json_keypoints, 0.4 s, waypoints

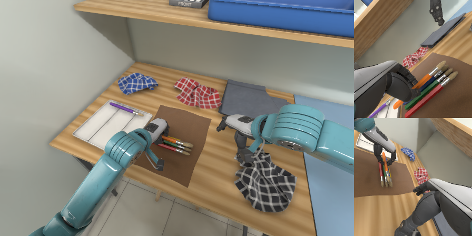R 450 -110 902, 0 0 -100, 88 47 0, 96, tips 15 -12 123, 21 106 124, 4 106 125. L 483 113 833, 29 -7 -95, -93 22 -30, 8, tips 15 -36 124, 21 -59 125, 4 -59 125. Base. Head 9 49. Camera 160 12 1323, 65 10 -75, 15 -99 0
{"right": {"points": [449.4, -110.4, 1022.2, 398.4, -137.0, 902.0, 501.0, -82.8, 902.5], "thumb": [15.1, -12.1, 123.1], "index": [21.2, 105.7, 124.2], "middle": [4.0, 106.4, 125.3]}, "left": {"points": [448.4, 122.0, 947.2, 470.1, 116.5, 828.5, 496.2, 110.4, 836.9], "thumb": [14.8, -35.7, 124.0], "index": [21.1, -58.7, 125.1], "middle": [3.9, -58.8, 125.0]}, "base": [0.0, 0.0, 0.000], "head": [0.151, 0.851]}

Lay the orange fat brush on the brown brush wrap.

{"right": {"points": [449.4, -110.3, 1022.2, 398.4, -136.9, 902.0, 501.0, -82.8, 902.5], "thumb": [15.0, -12.0, 123.1], "index": [21.2, 105.6, 124.3], "middle": [4.0, 106.3, 125.3]}, "left": {"points": [447.4, 115.4, 942.6, 472.6, 109.0, 825.0, 491.2, 104.6, 830.9], "thumb": [17.0, -53.6, 117.4], "index": [20.3, -46.7, 120.4], "middle": [4.3, -52.8, 122.3]}, "base": [0.1, -0.1, 0.000]}
